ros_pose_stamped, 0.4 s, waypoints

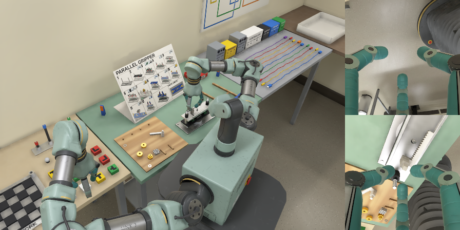R 357 -392 136, -2 0 -100, -95 32 2, 28, tips 0 -21 146, 19 11 146, -19 11 146. L 353 320 299, 0 0 -100, 0 -100 0, 50, tips 0 33 147, 29 -16 147, -29 -17 146. Base. Camera -174 648 1130, 39 -63 -67, -84 -55 3
right_pose: {position: {x: 0.3571, y: -0.3918, z: 0.1362}, orientation: {x: 0.582, y: -0.813, z: -0.004, w: 0.007}}
right_gripper: {position: 0.0276}
right_thumb: {thumb_x: 0.0000, thumb_y: -0.0215, thumb_z: 0.1461}
right_index: {index_x: 0.0192, index_y: 0.0110, index_z: 0.1465}
right_middle: {middle_x: -0.0189, middle_y: 0.0107, middle_z: 0.1462}
left_pose: {position: {x: 0.3531, y: 0.3203, z: 0.2986}, orientation: {x: -1.000, y: 0.000, z: 0.001, w: 0.001}}
left_gripper: {position: 0.0501}
left_thumb: {thumb_x: 0.0000, thumb_y: 0.0332, thumb_z: 0.1468}
left_index: {index_x: 0.0286, index_y: -0.0163, index_z: 0.1466}
left_middle: {middle_x: -0.0287, middle_y: -0.0165, middle_z: 0.1461}
base: {forward: 0.0000, left: 0.0000, turn_left: 0.000}

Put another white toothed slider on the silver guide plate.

right_pose: {position: {x: 0.4016, y: -0.2912, z: 0.1705}, orientation: {x: 0.471, y: -0.882, z: -0.003, w: 0.006}}
right_gripper: {position: 0.0279}
right_thumb: {thumb_x: 0.0000, thumb_y: -0.0209, thumb_z: 0.1461}
right_index: {index_x: 0.0193, index_y: 0.0111, index_z: 0.1464}
right_middle: {middle_x: -0.0188, middle_y: 0.0106, middle_z: 0.1462}
left_pose: {position: {x: 0.3535, y: 0.3206, z: 0.2985}, orientation: {x: -1.000, y: 0.000, z: 0.001, w: 0.000}}
left_gripper: {position: 0.0505}
left_thumb: {thumb_x: 0.0000, thumb_y: 0.0334, thumb_z: 0.1469}
left_index: {index_x: 0.0289, index_y: -0.0164, index_z: 0.1467}
left_middle: {middle_x: -0.0287, middle_y: -0.0166, middle_z: 0.1460}
base: {forward: 0.0000, left: -0.0001, turn_left: 0.000}
